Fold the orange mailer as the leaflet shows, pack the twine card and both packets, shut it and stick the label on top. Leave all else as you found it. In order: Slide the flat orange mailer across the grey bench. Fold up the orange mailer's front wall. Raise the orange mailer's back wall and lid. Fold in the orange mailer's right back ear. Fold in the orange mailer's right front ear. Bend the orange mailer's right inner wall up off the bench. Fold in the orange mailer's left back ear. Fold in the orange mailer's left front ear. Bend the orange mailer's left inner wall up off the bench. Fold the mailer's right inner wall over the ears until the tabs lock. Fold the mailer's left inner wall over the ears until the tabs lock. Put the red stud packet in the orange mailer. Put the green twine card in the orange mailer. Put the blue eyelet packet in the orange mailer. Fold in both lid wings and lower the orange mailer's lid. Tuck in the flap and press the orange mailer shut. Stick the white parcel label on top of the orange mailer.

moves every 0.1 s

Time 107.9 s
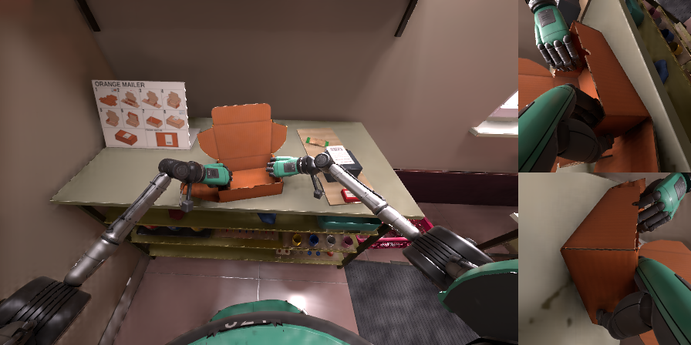C547 R520628376477570567403492476005t511537623i520557624m504557625r488558622l470559610e591585278 L468628354488590541403498474000t513459623i522447623m504445622r488432622l473430610e416590255 E493544

hold
hold
hold
hold
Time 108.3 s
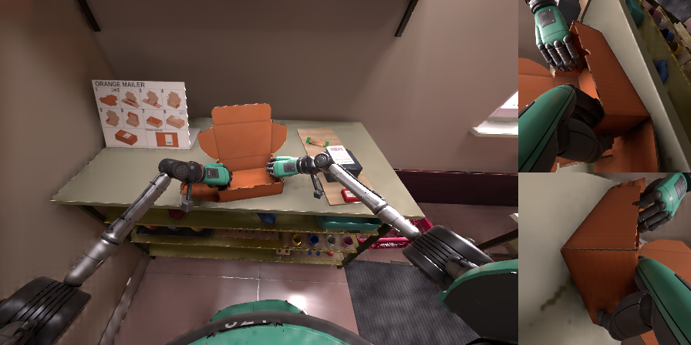C547 R520628376477571567403492476005t510537622i520557624m504557625r488558622l470558610e591585278 L468628354488590541403498474000t513459623i522447623m504445622r488432622l473430610e416590255 E493544

R502520501t506508499i500499500
R502525501t506507499
R502526501t505506499m500498499
R500502503500500500500 L500502503
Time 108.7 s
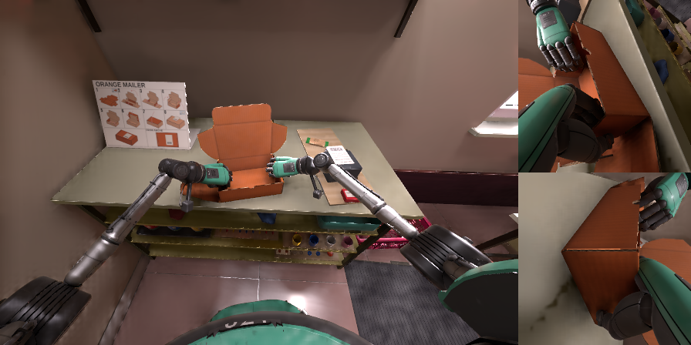C546 R520629376478572566403491477006t510536623i520557624m504557625r488558622l471558610e591585279 L468628354488590541403498474000t513459623i522447623m504445622r488432622l473430610e416590256 E493544

hold
Rm501497499
Rl500498499 L500501500
hold
